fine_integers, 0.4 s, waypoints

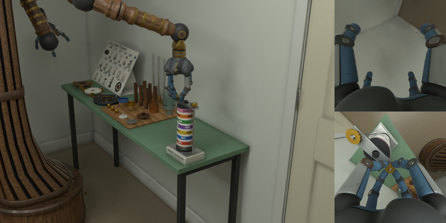R 474 -851 283, 0 0 -100, -6 100 0, 24, tips 0 -22 179, 22 0 178, 0 22 178, -22 0 178. L 395 581 246, 39 42 -82, -23 -82 -53, 195, tips 0 110 179, 110 0 179, 0 -110 179, -110 0 179. Base. Camera -584 -2370 951, 51 77 -37, 84 -55 0
47407,-85113,28282,958,-31376,-43,2390,0,-2183,17889,2156,-11,17798,-15,2167,17847,-2208,-27,17833,39508,58118,24601,-25538,4501,-4396,19540,0,10973,17884,10976,0,17883,-1,-10981,17880,-10982,1,17880,0,0,0

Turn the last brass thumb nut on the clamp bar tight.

47370,-85154,28550,-5237,-30987,-7,883,0,-1059,17332,718,-11,17108,15,600,17058,-754,-36,17083,39503,58119,24606,-25538,4500,-4397,19540,0,10973,17884,10976,0,17883,-1,-10981,17880,-10983,1,17879,-1,-13,-1
